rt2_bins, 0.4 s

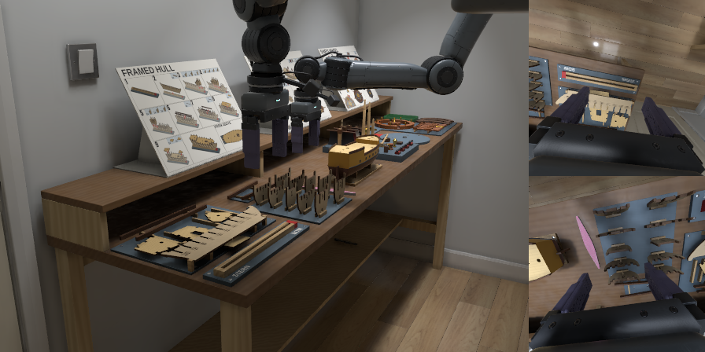R 463 15 955, 0 0 -100, 0 100 0, 94. L 332 459 1037, 0 0 -100, 0 100 0, 94. Base. Camera -146 1286 1277, 48 -83 -28, -86 -50 -1

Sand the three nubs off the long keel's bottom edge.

0 126 125 126 128 128 130 109 134 123 121 128 128 146 33 128 128 128
